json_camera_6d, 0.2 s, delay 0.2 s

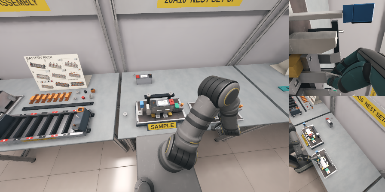R 527 111 662, 64 21 74, -9 -93 35, 0, tips 13 33 104, 16 44 104, 4 45 105. Base. Head -6 53. Camera 691, 0 -61 -80
{"arm": {"position": [0.527, 0.111, 0.662], "rotation": [-0.760, 0.295, 0.580, -0.093, -0.931, 0.352], "gripper": 0.000, "thumb": [0.013, 0.033, 0.104], "index": [0.016, 0.044, 0.104], "middle": [0.004, 0.045, 0.105]}, "base": [0.000, 0.000, 0.000], "head": [-0.099, 0.920]}

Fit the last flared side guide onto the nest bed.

{"arm": {"position": [0.527, 0.112, 0.663], "rotation": [-0.760, 0.295, 0.579, -0.093, -0.931, 0.352], "gripper": 0.003, "thumb": [0.012, 0.031, 0.104], "index": [0.016, 0.046, 0.104], "middle": [0.004, 0.047, 0.105]}, "base": [0.000, 0.000, 0.000], "head": [-0.098, 0.920]}
